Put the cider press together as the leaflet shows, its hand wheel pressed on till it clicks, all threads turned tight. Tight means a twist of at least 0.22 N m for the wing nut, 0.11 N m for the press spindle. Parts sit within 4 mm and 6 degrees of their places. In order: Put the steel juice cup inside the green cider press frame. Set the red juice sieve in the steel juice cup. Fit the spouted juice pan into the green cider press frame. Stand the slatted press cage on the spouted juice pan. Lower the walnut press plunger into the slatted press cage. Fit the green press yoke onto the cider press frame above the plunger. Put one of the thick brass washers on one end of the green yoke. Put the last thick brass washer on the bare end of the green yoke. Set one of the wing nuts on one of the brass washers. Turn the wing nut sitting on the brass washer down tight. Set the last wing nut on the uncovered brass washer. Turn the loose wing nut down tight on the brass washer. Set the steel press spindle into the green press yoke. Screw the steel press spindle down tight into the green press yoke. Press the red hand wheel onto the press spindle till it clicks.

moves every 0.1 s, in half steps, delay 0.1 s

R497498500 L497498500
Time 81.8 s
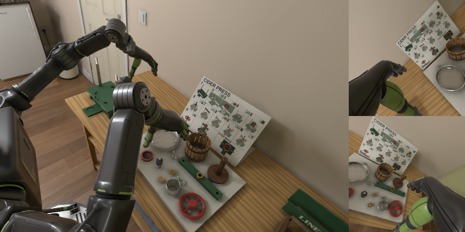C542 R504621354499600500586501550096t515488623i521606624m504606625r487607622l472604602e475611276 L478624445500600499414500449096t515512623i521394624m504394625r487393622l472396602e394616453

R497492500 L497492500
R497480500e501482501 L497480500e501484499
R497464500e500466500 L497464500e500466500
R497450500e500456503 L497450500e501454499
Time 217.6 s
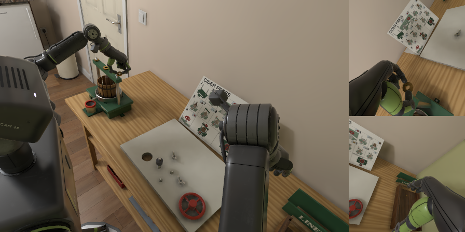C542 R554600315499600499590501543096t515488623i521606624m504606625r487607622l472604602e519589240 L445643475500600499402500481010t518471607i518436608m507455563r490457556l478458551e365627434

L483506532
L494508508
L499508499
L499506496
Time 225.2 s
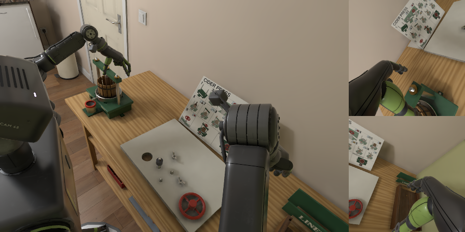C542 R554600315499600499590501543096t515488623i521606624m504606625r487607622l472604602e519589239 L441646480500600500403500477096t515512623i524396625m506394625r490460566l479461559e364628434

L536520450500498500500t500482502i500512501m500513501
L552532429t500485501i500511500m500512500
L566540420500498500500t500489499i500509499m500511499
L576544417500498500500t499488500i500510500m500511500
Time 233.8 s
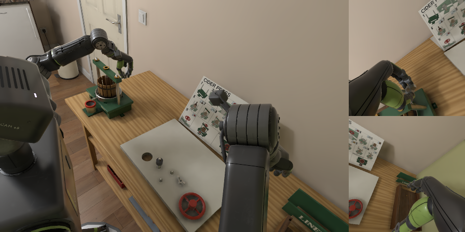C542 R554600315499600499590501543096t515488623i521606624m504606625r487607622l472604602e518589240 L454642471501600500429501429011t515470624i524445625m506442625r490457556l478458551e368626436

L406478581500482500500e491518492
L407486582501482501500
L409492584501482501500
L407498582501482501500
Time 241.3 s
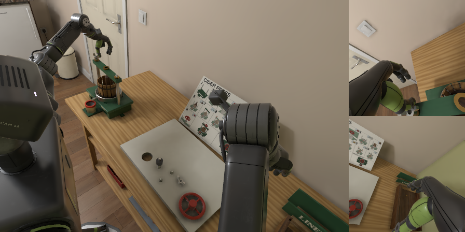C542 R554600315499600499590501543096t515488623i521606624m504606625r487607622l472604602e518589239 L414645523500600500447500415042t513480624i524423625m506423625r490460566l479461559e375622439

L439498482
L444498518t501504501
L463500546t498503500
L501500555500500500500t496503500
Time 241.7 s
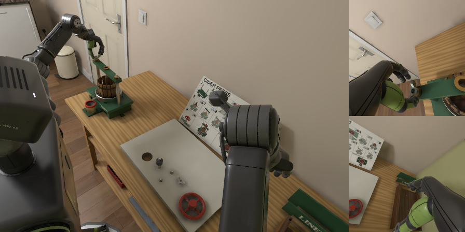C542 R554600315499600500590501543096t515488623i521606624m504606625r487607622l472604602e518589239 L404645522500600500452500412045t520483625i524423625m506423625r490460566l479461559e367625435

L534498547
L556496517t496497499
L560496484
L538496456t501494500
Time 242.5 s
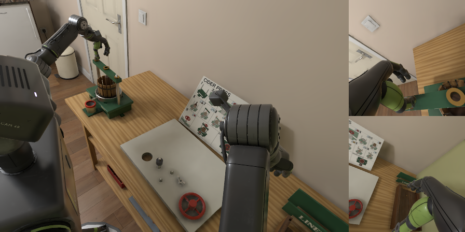C542 R554600315499600499590501543096t515488623i521606624m504606625r487607622l472604602e518589239 L411645520500600501452500412041t516479624i524423625m506423625r490460566l479461559e369624436

L452500537t500505500
L486498553t498504501
L518500553t496502500
L548498530t496499500
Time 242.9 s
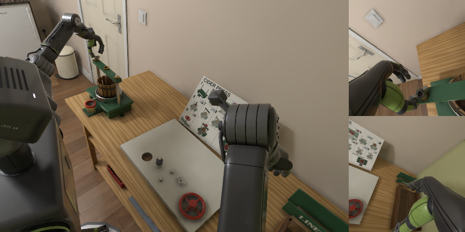C542 R553600315500600499590501543096t515488623i521606624m504606625r487607622l472604602e518589240 L404645527500600499452500412050t518488625i524423625m506423625r490460566l479461559e372623438

L561496499t497496500
L547494466t500494500
L528494441t506495500
L488496438t506498500
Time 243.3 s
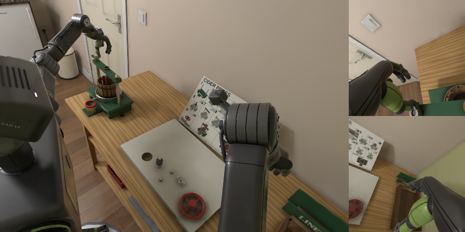C542 R554600316499600499590501543096t515488623i521606624m504606625r487607622l472604602e518589240 L413646526500600500452500412044t510482624i524423625m506423625r490460566l479461559e377621440

L456498451t506502501
L440500486t503503501
L443502524t501504501
L472500549t499504500
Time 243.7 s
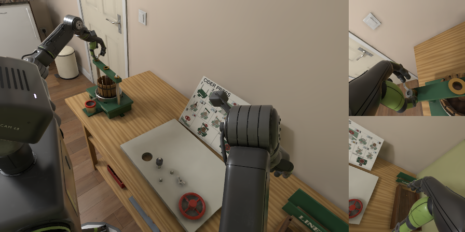C542 R554600315499600500590501543096t515488623i521606624m504606625r487607622l472604602e518589239 L406645520500600500452500412043t519481625i524423625m506423625r490460566l479461559e366626435

L504498558t496503500
L537498539
L557496513t496496499
L554496479
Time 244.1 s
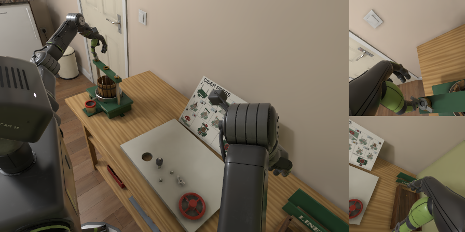C542 R554600315500600499590501543096t515488623i521606624m504606625r487607622l472604602e518589240 L406646530500600499452499412051t515489625i524423625m506423625r490460566l479461559e377621440

L538496450t502494500
L504496438t504496500
L469498442t506500501
Re501498501 L445500471t504503500e461522481
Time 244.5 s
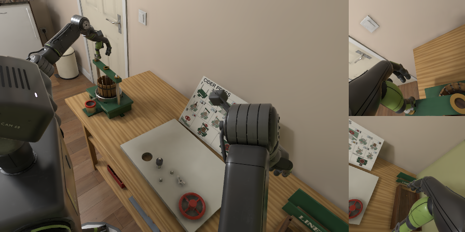C542 R554600315499600499590501543096t515488623i521606624m504606625r487607622l472604602e518589239 L413646522500600501452500412041t514479624i524423625m506423625r490460566l479461559e371623437

L437500508t502504500
L459498539t500505500
L488498556
L523496547t496501500
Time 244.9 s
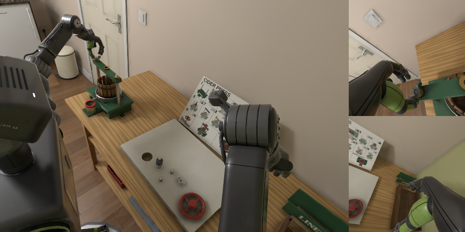C542 R554600315499600500590501543096t515488623i521606624m504606625r487607622l472604602e519589239 L403646525500600500452500412048t519486624i524423625m506423625r490460566l479461559e369625436

L548496524t496498500
L542496505t498495500
Lt501493500
Lt506490501
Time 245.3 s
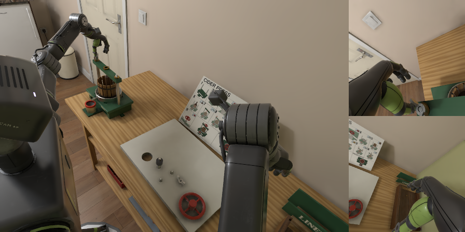C542 R554600315499600499590501543096t515488623i521606624m504606625r487607622l472604602e519589240 L409646530499600499452499412053t509491624i524423625m506423625r490460566l479461559e378620440

Lt507489501
L509496498t509488500
L513496497t510487500
L516496494t511486500
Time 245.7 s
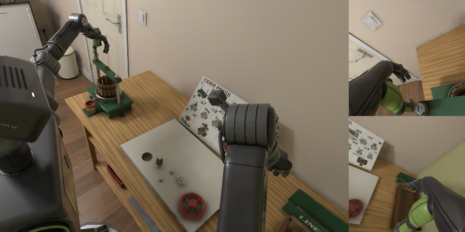C542 R553600315500600500590501543096t515488623i521606624m504606625r487607622l472604602e519589239 L409646530500600500452500412051t509489624i524423625m506423625r490460566l479461559e378620440

L519496491
L520496490t513486499
L504498499500500500500t515486499
L501498501t517487499
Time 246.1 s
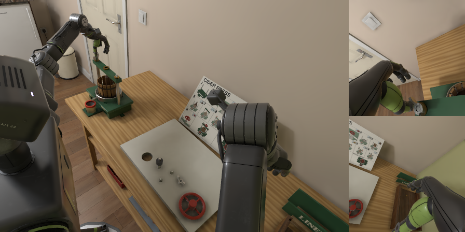C542 R553599315500600499590501543096t515488623i521606624m504606625r487607622l472604602e519589239 L409646529499600500452499412047t508485624i524423625m506423625r490460566l479461559e377621440

Lt516488498
hold
Lt514489498
hold
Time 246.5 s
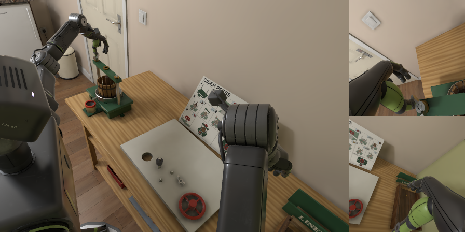C542 R553600315500600500590501543096t515488623i521606624m504606625r487607622l472604602e518589239 L408646529499600500451499413045t514483624i524423625m506423625r490460566l479461559e378620440

L516494497t513490499
L520494496501498499500
L524492494503496497500
L527490495
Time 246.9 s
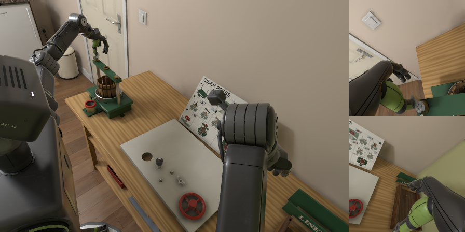C542 R553599315500600499590501543096t515488623i521606624m504606625r487607622l472604602e518589239 L408646529499600500451499413045t514483624i524423625m506423625r490460566l479461559e377621440

L530490495t514491499
L530490495t515491499
hold
Lt517491499
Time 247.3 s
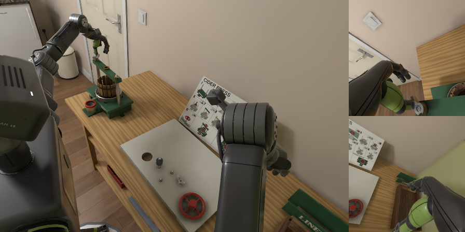C542 R553599315500600499590500543096t515488623i521606624m504606625r487607622l472604602e518589239 L409646529499600501452500412045t512483624i524423625m506423625r490460566l479461559e377621440

Lt518491499
Lt519490499
L527490495
L532490493t520490498
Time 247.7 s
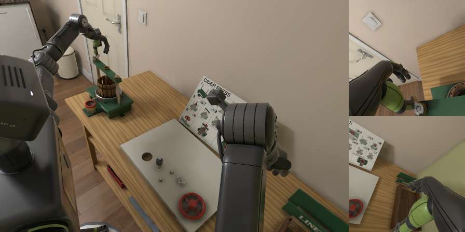C542 R553599315500600499590500543096t515488623i521606624m504606625r487607622l472604602e518589239 L409646529499600501452500412046t512484624i524423625m506423625r490460566l479461559e377621440

hold
L530490495t521490498
Lt522490498
hold
L527490495t523489498
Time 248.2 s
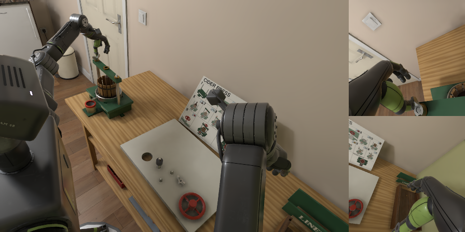C542 R553599315500600499590500543096t515488623i521606624m504606625r487607622l472604602e518589239 L410646529500600501452500412046t512484624i524423625m506423625r490460566l479461559e377621440

L514484501t524489498
L498476507t516490499i500503500m500503500
L501460504t504493499i499502500
L510450496t498487498i499507500m500507499r500500497l500500498
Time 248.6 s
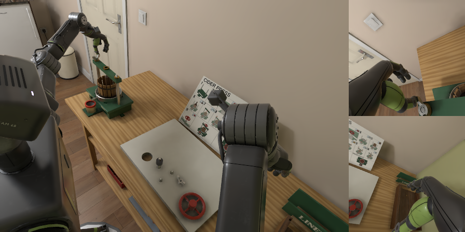C542 R553600315500600499590501543096t515488623i521606624m504606625r487607622l472604602e518589239 L409644531500600501452501412040t520479624i524425625m506424625r490460566l479461559e379620440

L527458476500500500500t498481495i499511498m500511497l501500497
L541476456500502500500t497505501i501500500m500499500r500500501l500500501
L558488438499502501500i501495501r500500502l500500502
L577488424499504501500t498514503m500494502r500500502
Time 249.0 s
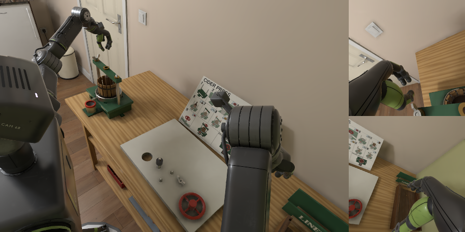C542 R554600315499600500590501543096t515488623i521606624m504606625r487607622l472604602e518589239 L417637525500600501451501413026t516471623i524430624m506430624r490460565l479461558e379619440

L589488413
L592490411499504499500
L593490412499504499500
L592490413499504499500
